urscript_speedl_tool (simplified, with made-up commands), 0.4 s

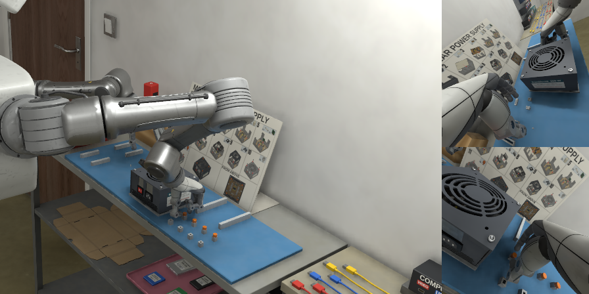R -25 892 1511, 0 100 0, 75 0 66, 10, tips 17 32 122, 18 70 124, 7 47 81, -11 44 71. L -173 816 1781, 0 100 0, -99 0 15, 62, tips 12 -12 134, 25 -90 135, 6 -90 135, -11 -90 131. Base. Camera 922, 4 41 91, 100 -9 0

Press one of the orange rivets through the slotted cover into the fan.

right: speedl(in_tool([0.000, 0.000, 0.000, 0.00, 0.00, 0.00]), a=5)
right: rq_move(254)
right: set_thumb([0.004, 0.015, 0.000])
right: set_index([0.005, -0.018, 0.002])
right: set_middle([0.000, 0.000, 0.000])
right: set_ring([0.000, 0.000, 0.000])
left: speedl(in_tool([0.000, 0.000, 0.000, 0.00, 0.00, 0.00]), a=5)
left: rq_move(104)
left: set_thumb([0.000, 0.000, 0.000])
left: set_index([0.000, 0.000, 0.000])
left: set_middle([0.000, 0.000, 0.000])
left: set_ring([0.000, 0.000, 0.000])
set_base([0.000, 0.000, 0.000])
